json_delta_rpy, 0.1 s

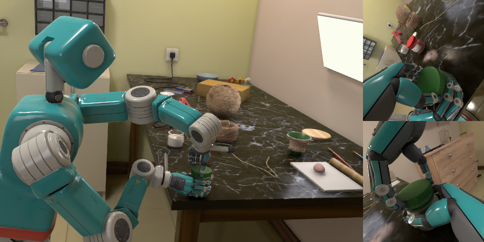R 444 47 33, 84 50 -21, 51 -86 0, 47, tips 11 5 82, 14 60 82, 2 63 82, -9 64 80, -18 68 68. L 439 43 64, 0 0 -100, -19 -98 0, 47, tips 11 -3 82, 13 -61 83, 2 -60 83, -9 -54 80, -19 -54 72. Camera 164 -834 476, 22 93 -29, 97 -20 9

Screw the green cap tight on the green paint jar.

{"right": {"position": {"x": -0.3, "y": 0.8, "z": 0.1}, "rotation": {"roll": 0.2, "pitch": 0.1, "yaw": 5.6}, "grip": 0.50}, "left": {"position": {"x": -0.4, "y": 0.2, "z": -0.5}, "rotation": {"roll": 0.1, "pitch": 0.0, "yaw": -11.3}, "grip": 0.50}}
